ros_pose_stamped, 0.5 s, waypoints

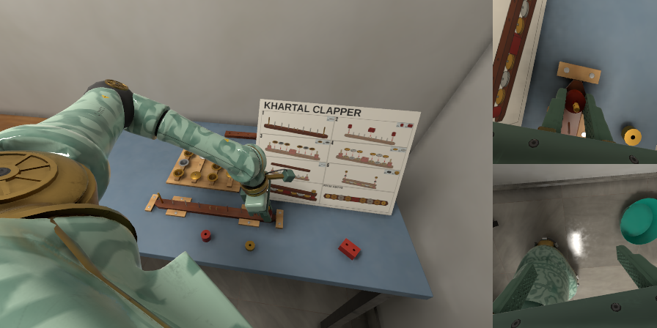R 47 -493 764, -1 0 -100, -72 -69 1, 110. L 407 244 849, 18 -24 -96, -83 -56 -1, 24. Base. Head 43 46. Camera 116 55 1401, 51 48 -72, 68 -73 0
right_pose: {position: {x: 0.0472, y: -0.4927, z: 0.7643}, orientation: {x: 0.920, y: -0.392, z: -0.005, w: 0.001}}
right_gripper: {position: 0.1100}
left_pose: {position: {x: 0.4069, y: 0.2442, z: 0.8492}, orientation: {x: 0.874, y: -0.463, z: 0.135, w: 0.065}}
left_gripper: {position: 0.0242}
base: {forward: 0.0000, left: 0.0000, turn_left: 0.000}
head: {pan: 0.752, tilt: 0.798}

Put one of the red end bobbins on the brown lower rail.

right_pose: {position: {x: 0.0471, y: -0.4926, z: 0.7643}, orientation: {x: 0.920, y: -0.392, z: -0.005, w: 0.001}}
left_pose: {position: {x: 0.4070, y: 0.2442, z: 0.8490}, orientation: {x: 0.874, y: -0.463, z: 0.135, w: 0.065}}
left_gripper: {position: 0.0482}
head: {pan: 0.750, tilt: 0.798}
